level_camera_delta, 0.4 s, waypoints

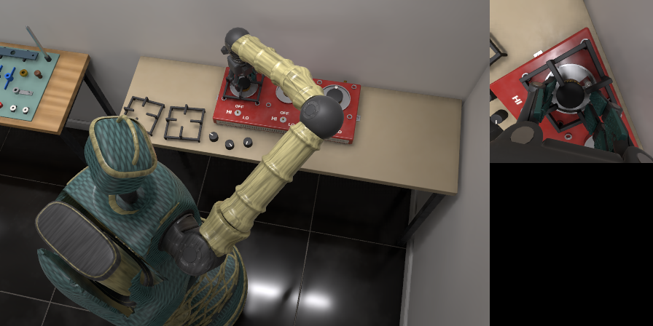R -123 1564 1036, 0 100 0, 84 0 54, 60. Base. Camera 2482, -7 91 41, 100 8 0

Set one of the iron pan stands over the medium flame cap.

R500500500500500500512 B500500500
